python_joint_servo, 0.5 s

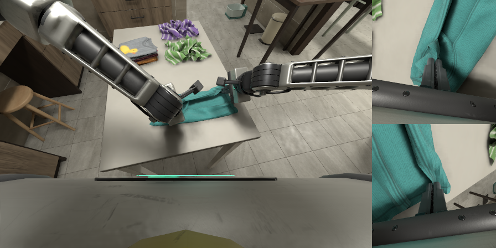R joints 88 52 -114 119 -141 50 -15, 473 -164 874, 56 19 -81, 79 18 59, 2. L joints 104 12 -126 128 -134 74 58, 382 40 897, 60 -2 -80, -76 -32 -56, 3. Torso joints 416. Base. Head 0 62. Camera 104 0 1269, 47 0 -88, 0 -100 0
right.servo_j([1.532, 0.911, -1.986, 2.073, -2.455, 0.875, -0.261])
right.gripper.move(0.002)
left.servo_j([1.821, 0.203, -2.201, 2.231, -2.343, 1.299, 1.019])
left.gripper.move(0.003)
torso.move(0.416)
base.move(0.000, 0.000, 0.000)
head.move(-0.001, 1.083)

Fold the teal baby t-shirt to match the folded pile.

right.servo_j([1.430, 0.959, -1.968, 2.118, -2.718, 0.854, -0.142])
right.gripper.move(0.000)
left.servo_j([1.718, 0.110, -2.248, 2.224, -2.477, 1.469, 1.257])
left.gripper.move(0.000)
torso.move(0.414)
